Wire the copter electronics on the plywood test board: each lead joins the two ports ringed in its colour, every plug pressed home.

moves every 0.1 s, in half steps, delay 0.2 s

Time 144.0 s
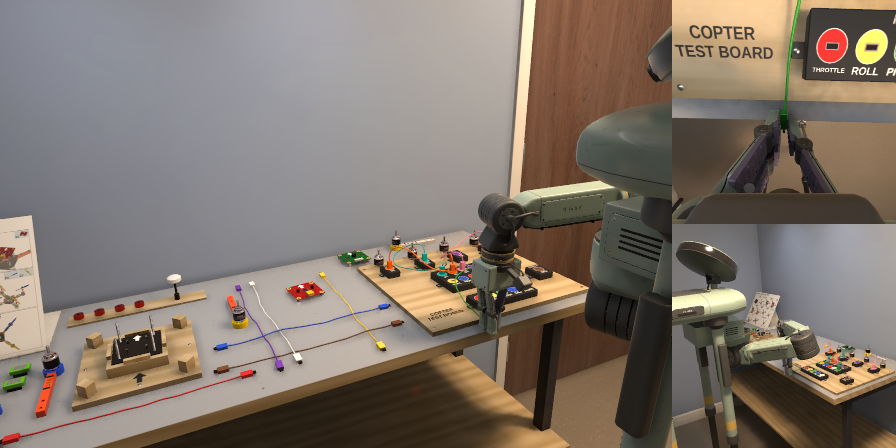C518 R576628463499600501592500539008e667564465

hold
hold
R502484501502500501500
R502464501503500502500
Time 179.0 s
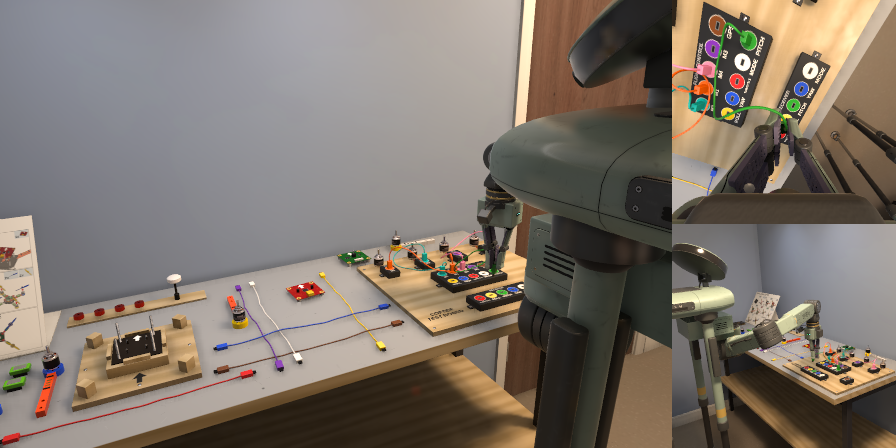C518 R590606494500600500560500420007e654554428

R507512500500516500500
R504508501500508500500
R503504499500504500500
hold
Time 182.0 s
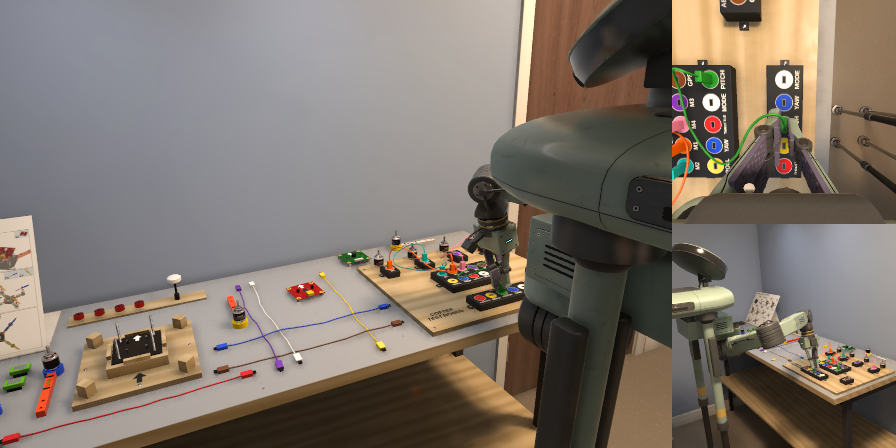C518 R592617492524597510537500407007e651556435

hold
R500508500
R500502500
R500500500
R500498500
hold
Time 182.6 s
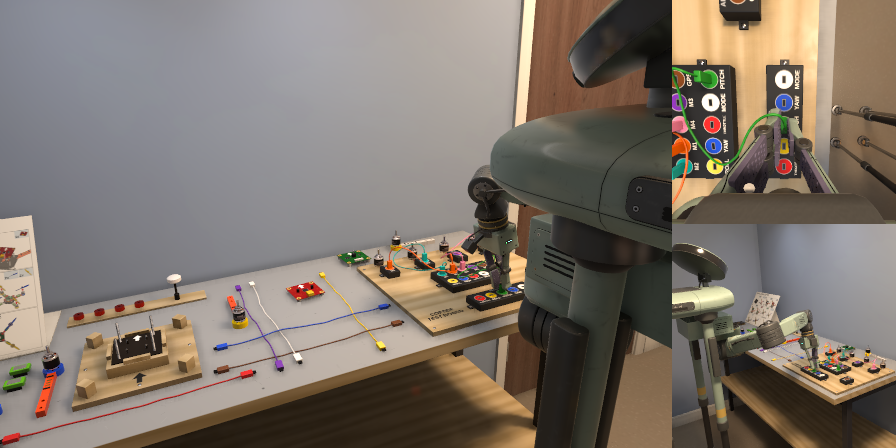C518 R592617492524597510537500407007e651556434

hold
R500498500500500500508
hold
hold
hold
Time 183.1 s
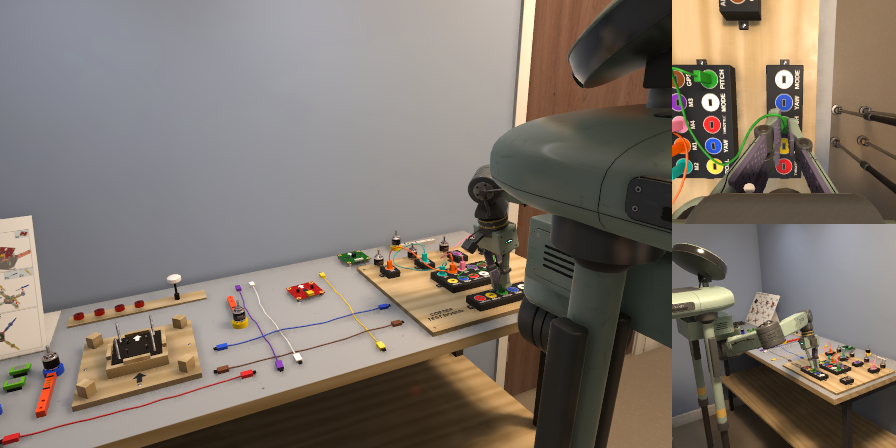C518 R592617492524597510537500407012e651556434

hold
hold
R500482500500500500504
R500460500
R494432498
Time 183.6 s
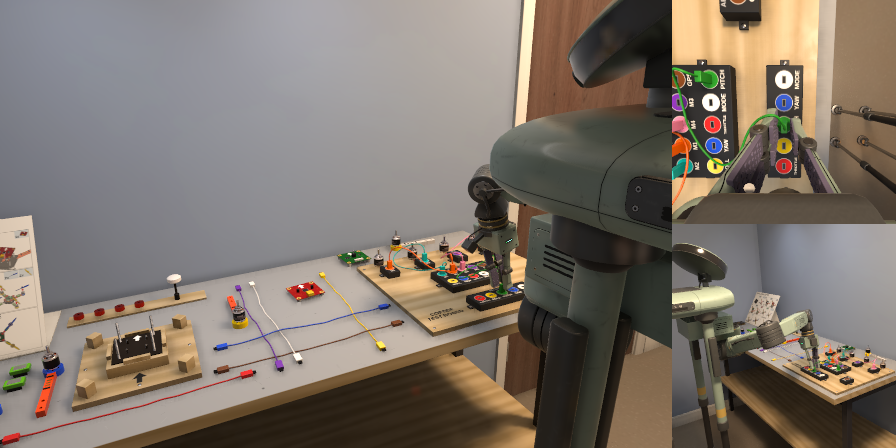C518 R592616492524597509537500407015e651555434

R483414496
R449426491499500502500
R414448482498500503500e457482548
R382476476497500505500e445504577
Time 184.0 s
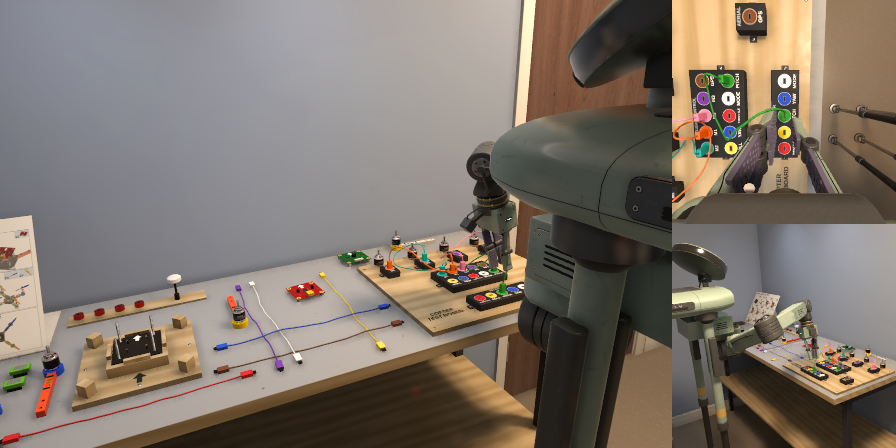C518 R587601491523597510537500407019e647548435

R361492471497500508500e428500584
R355500470497500508500e414486577
R352500468497500508500
R353498469497500508500
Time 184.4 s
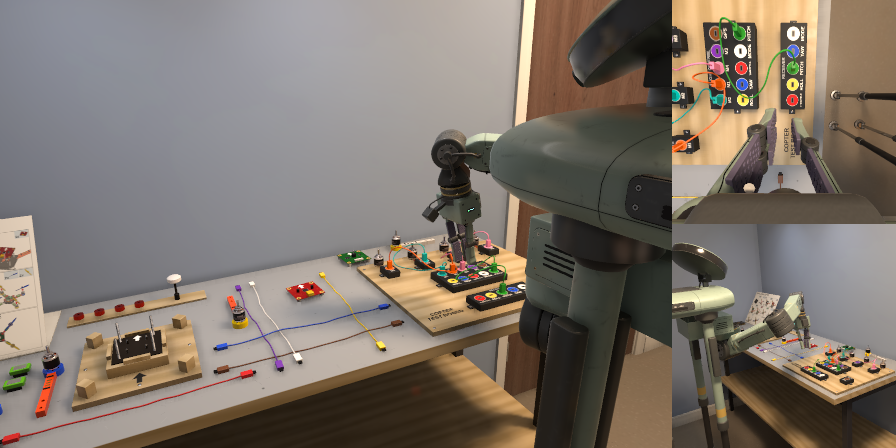C518 R560598486519598508537500407019e633547450

R349498468497500508500e386500572
R353500469497500508500e382518571
R353502469497500508500e376514558
R353502469497500508500
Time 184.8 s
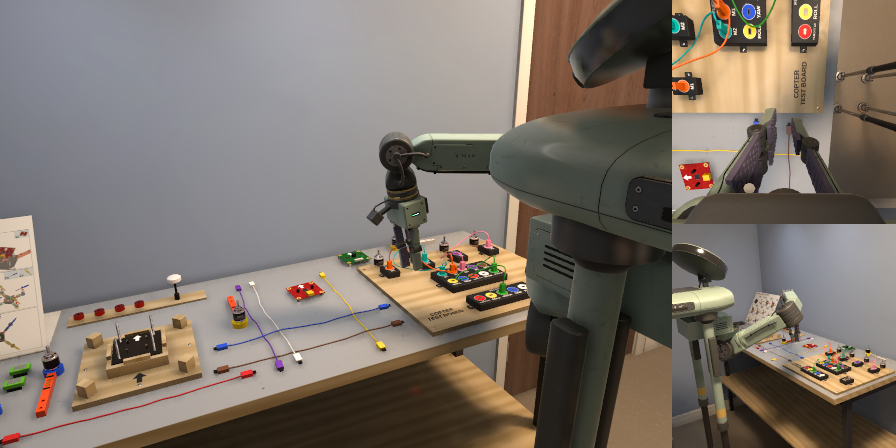C518 R530597479515599506537500407019e610546465

R353504469497500508500
R361514471497500508500
R372524474499500509500
R378536475499500509500
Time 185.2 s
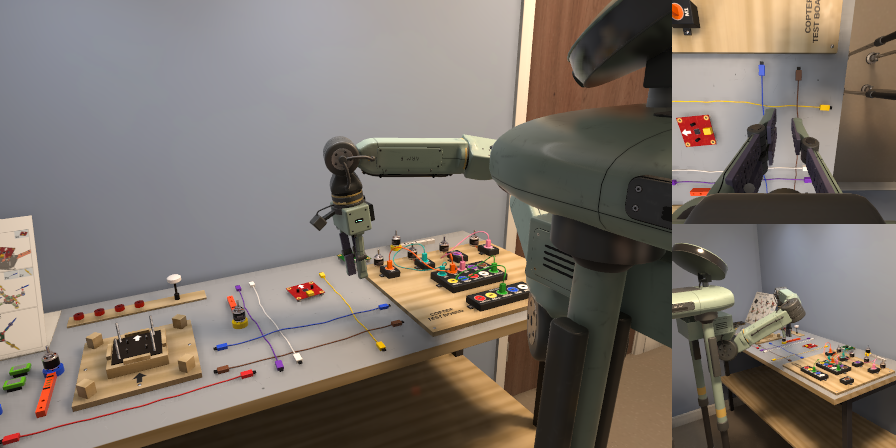C518 R500598472511599503537499407019e583546471

R384540477499500509500
R383544478497500508500
R384544480498500506500
R383546478500500507500
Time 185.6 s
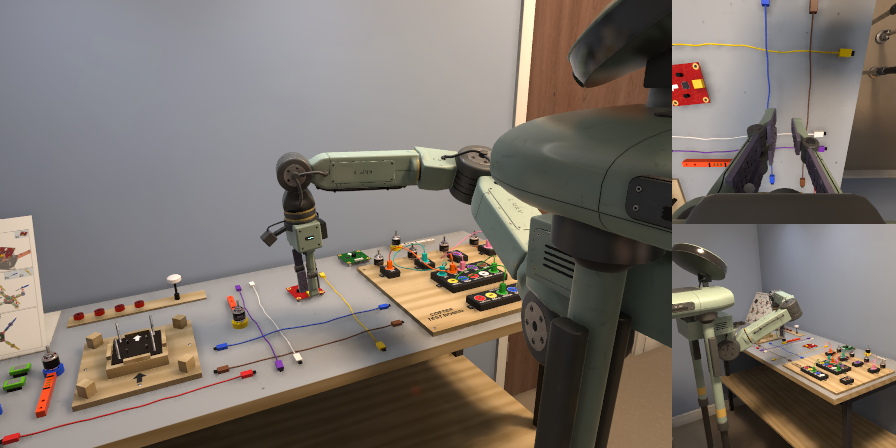C518 R475606467506600502537499407019e561551472

R387544479500500507500
R392542479499500509500
R398540481
R421532486499500504500
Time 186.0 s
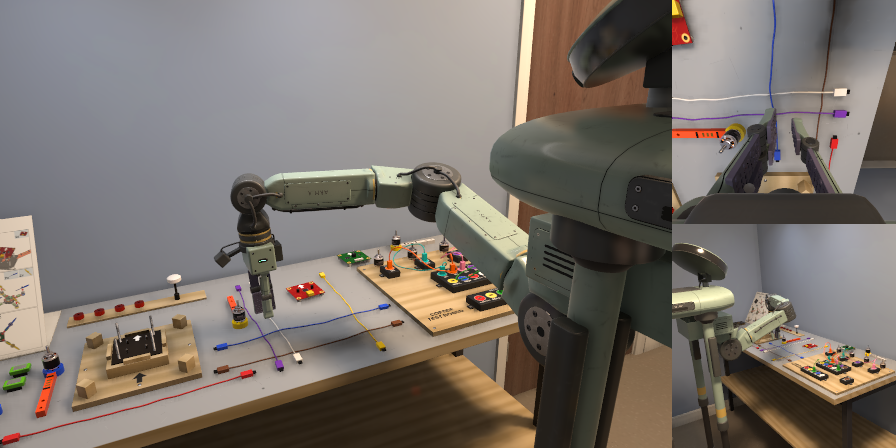C518 R452614462503600500537499407019e540558467

R445522493499500504500
R476512501
R492504502
hold
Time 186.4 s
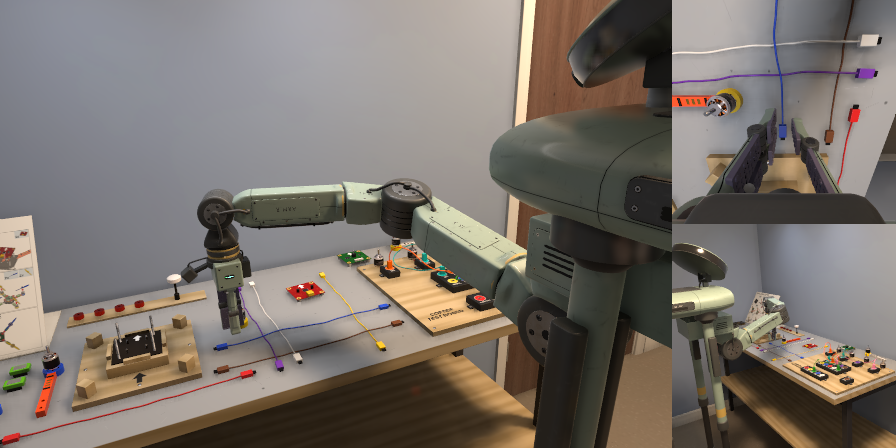C518 R439619459501600499537499407019e529562462

hold
R501500503
hold
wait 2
R491518496
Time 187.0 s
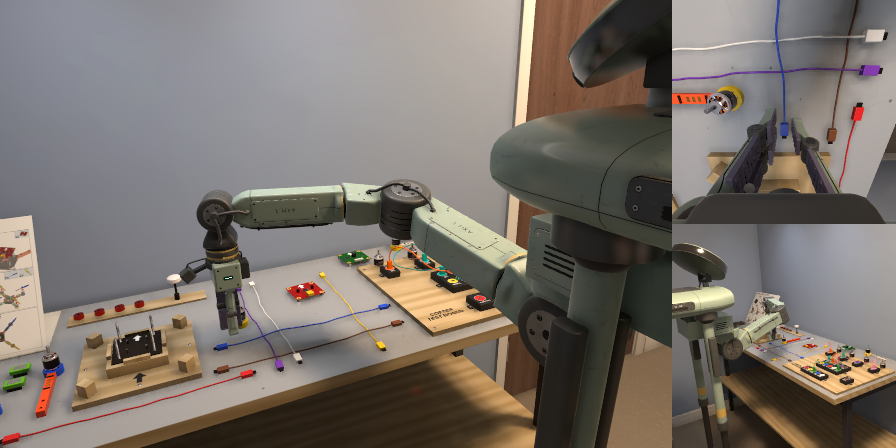C518 R439619460500600500537500407019e529562462

R483534494
R484540495
R492532497
R497522501
